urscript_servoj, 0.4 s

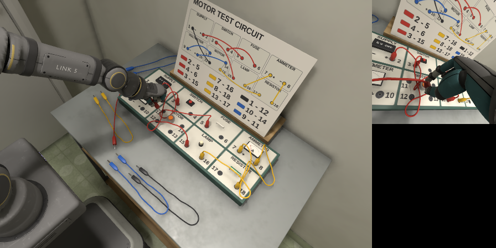R joints -40 20 -44 118 0 12 33, 518 -28 134, 5 9 -99, 87 -50 0, 0, tips 10 29 104, 21 45 106, 5 38 53. Torso joints 541. Base. Camera 217 -392 744, 42 33 -84, 67 -74 4
servoj([-0.6933, 0.3460, -0.7756, 2.0638, 0.0046, 0.2131, 0.5742])
rq_move(255)
set_thumb([0.010, 0.029, 0.104])
set_index([0.021, 0.045, 0.106])
set_middle([0.005, 0.038, 0.053])
set_torso([0.541])
set_base([0.000, 0.000, 0.0000])

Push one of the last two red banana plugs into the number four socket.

servoj([0.0982, 0.3920, -0.0833, 1.9940, 0.3338, -0.0684, 0.5228])
set_thumb([0.017, 0.047, 0.097])
set_index([0.017, 0.029, 0.098])
set_base([0.000, 0.000, -0.0001])
